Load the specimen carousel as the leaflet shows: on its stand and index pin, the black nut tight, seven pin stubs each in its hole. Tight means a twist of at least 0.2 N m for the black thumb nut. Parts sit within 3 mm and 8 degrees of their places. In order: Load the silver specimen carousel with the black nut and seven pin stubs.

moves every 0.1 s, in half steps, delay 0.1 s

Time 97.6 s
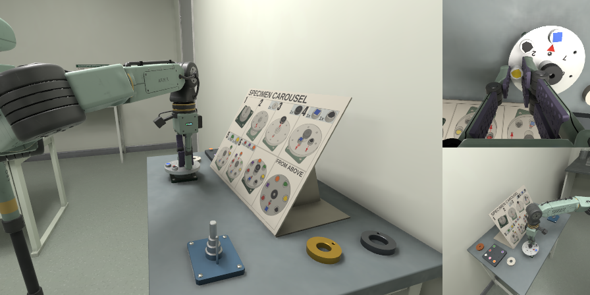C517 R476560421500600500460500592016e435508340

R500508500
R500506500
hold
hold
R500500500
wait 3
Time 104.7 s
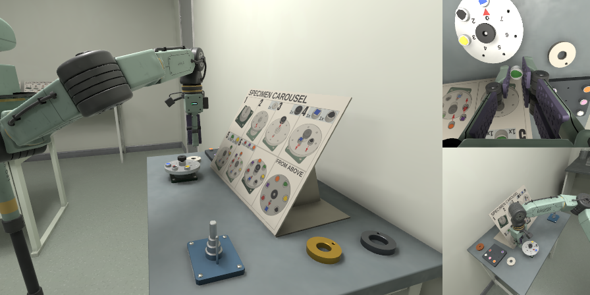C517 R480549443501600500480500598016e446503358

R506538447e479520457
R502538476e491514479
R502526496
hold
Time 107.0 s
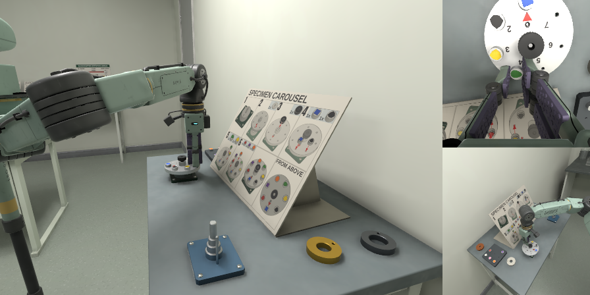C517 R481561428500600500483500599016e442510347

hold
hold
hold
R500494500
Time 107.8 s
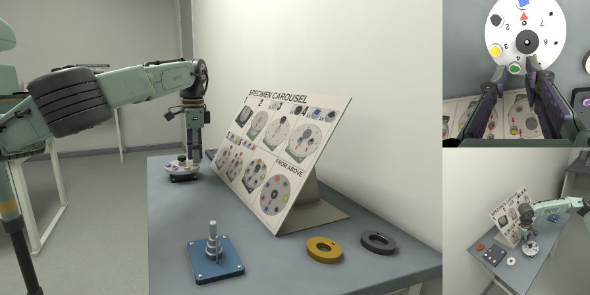C517 R481557429500600500483500599026e442509348

R514470589500490500500e537478580
R515484603500486500500e542486593
R515492609500484500500e541492599
R517498609500484500500e537500602
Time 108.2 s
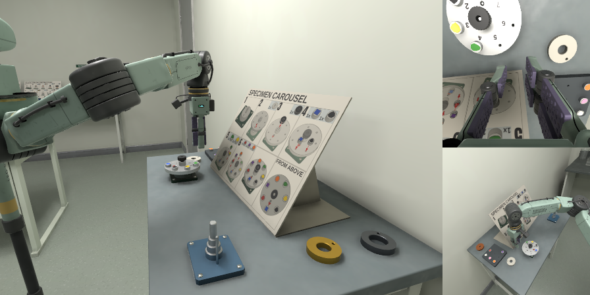C517 R484551446499600500477500597026e449505363

R518502613502484500500e531502604
R518504611502484498500e525506605
R518510611502484498500e519508607
R517520601500486498500
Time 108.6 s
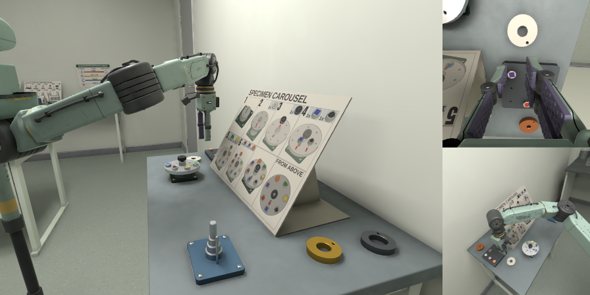C517 R487551468499600500466500594026e456505385

R514538589
R513550569502496498500
R506550536
R503540512
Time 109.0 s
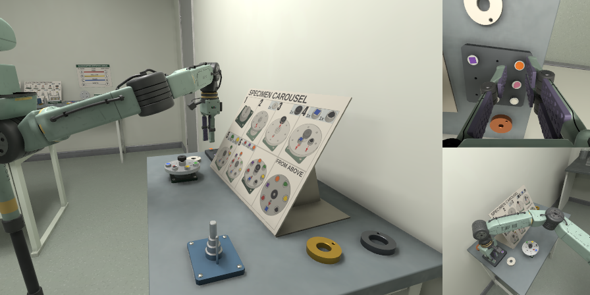C517 R490558488499600500460500592026e458509403

R502520500
hold
hold
R500510500e500498498
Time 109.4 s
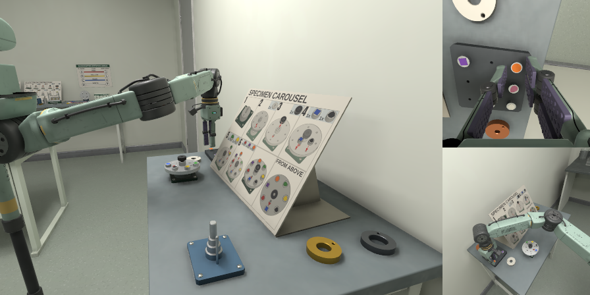C517 R490562488500600500460500592026e459512404

R502522500
R502526500
R502524500
R500514500
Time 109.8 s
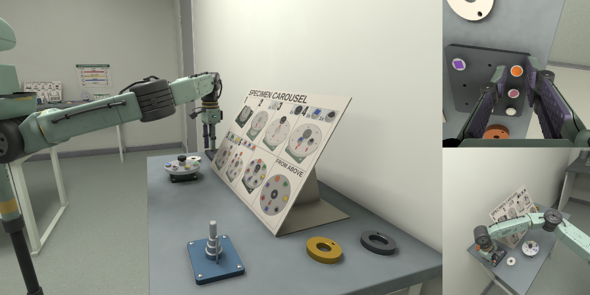C517 R491566488500600500460500592026e459513404

hold
hold
R500500500500500500483
hold
hold
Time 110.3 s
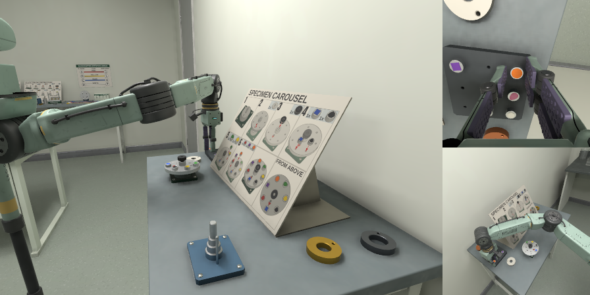C517 R491567488500600500460500592026e459514403

hold
hold
hold
hold
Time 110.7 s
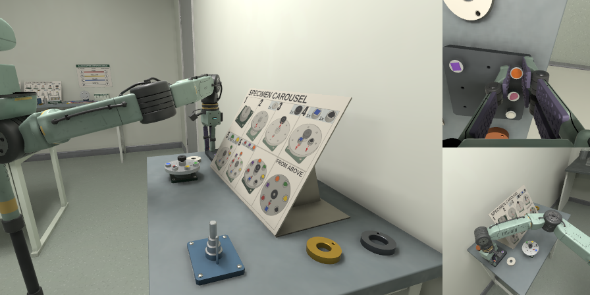C517 R491567488500600500460500592016e459514404

hold
R500496500
R500484500
R500466498
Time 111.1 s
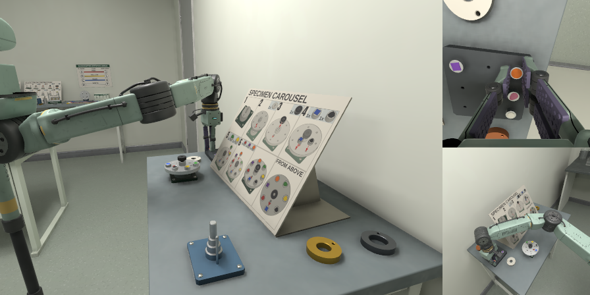C517 R491567488500600500460500592016e459514404

R497444488
R494426474500498500500e491462483
R489428449500490500500e489458455
R481446425498480500500e489468431
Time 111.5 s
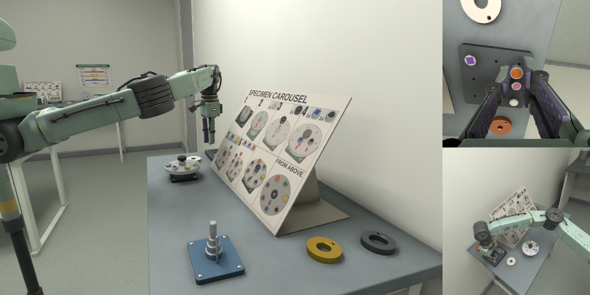C517 R490557486500600501460499591016e458509402

R478468405498472500500e490484408
R477482401500468502500e487498403
R477494397500464502500e483504399
R475500395498464502500
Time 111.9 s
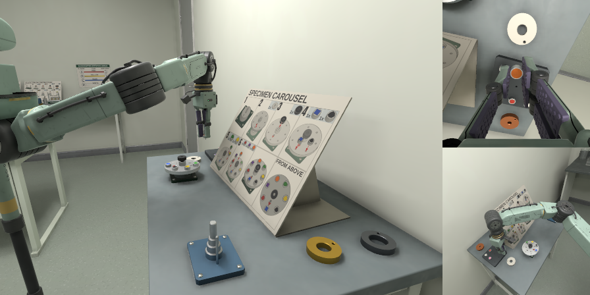C517 R486549469501600501444500583016e456505385

R475506395498464502500
R475512399498464502500
R478522409498474502500e470522416
R483530427498486502500e473520434
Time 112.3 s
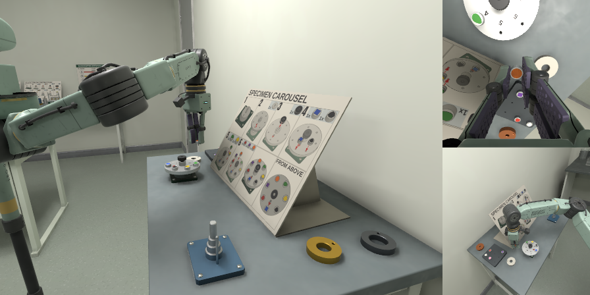C517 R481549448501600501425500566016e451508364

R489536453e483522455
R495536480e495520478
R500522496
R500510500
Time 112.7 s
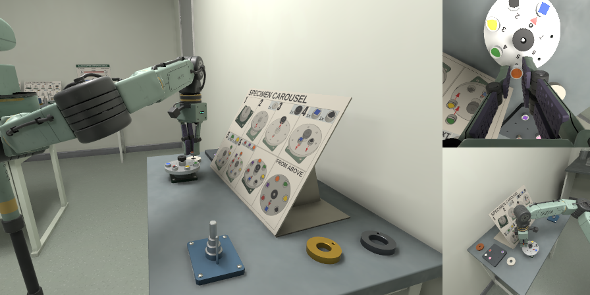C517 R478555437500600500421500562016e447512354

hold
hold
hold
R500502500
R500506500
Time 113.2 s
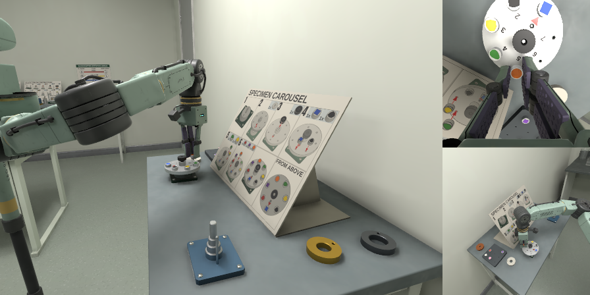C517 R478557437500600500421500562016e447513354

R500510500
R500510500
R500508500
R500508500
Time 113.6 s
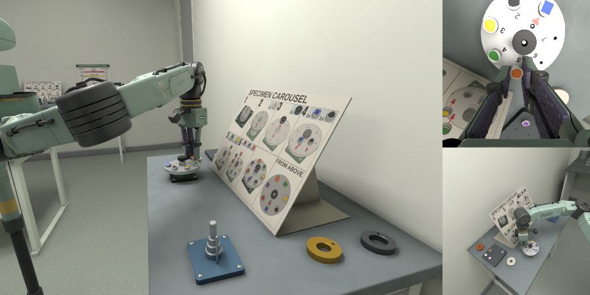C517 R478559437500600500421500562016e447514354

R500510500
R500512500500498500500
R500510500
R500506498
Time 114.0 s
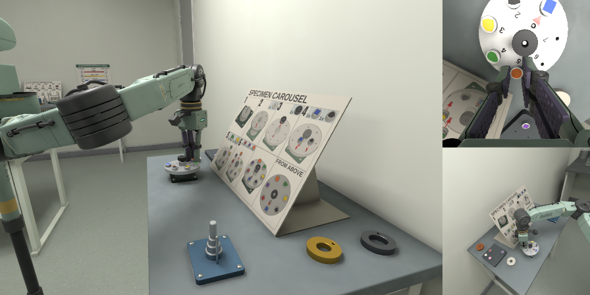C517 R479561437500600500421500561016e448515354

hold
hold
R500500500
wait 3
R500500500500500500511
